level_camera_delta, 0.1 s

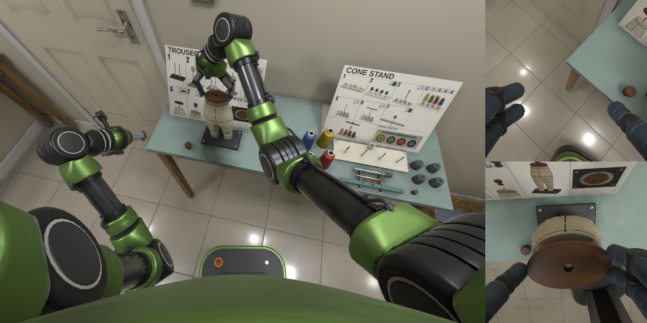R -93 558 548, 0 100 0, 98 0 -17, 77, tips 0 -47 146, 12 47 147, -12 48 146. L -374 604 376, -21 87 45, 91 1 42, 82, tips 0 50 145, 12 -49 146, -12 -49 147. Base. Camera 1595, 0 89 46, 100 0 0

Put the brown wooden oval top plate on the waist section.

R500507500500500500485t500507500i500493500m500493500 L500500500500500500501t500500500i500500500m500500500
